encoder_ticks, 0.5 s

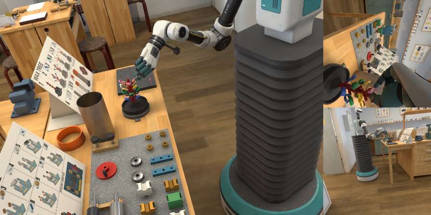R joints 4 23 124 32 -62 -70, 516 -282 1021, 74 -33 -58, 41 91 0, 3, tips 15 34 124, 16 61 125, 7 44 68, -10 41 61, -21 40 55. Torso joints 413. Base. Camera 911 726 1657, -34 -72 -60, -83 53 -16
2088,2311,3459,2408,1345,1251,3,15,34,124,16,61,125,7,44,68,-10,41,61,-21,40,55,413,0,0,2048

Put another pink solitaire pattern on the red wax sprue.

2089,2311,3455,2409,1348,1249,13,15,26,124,15,68,125,7,44,70,-10,41,62,-21,40,56,413,0,0,2048
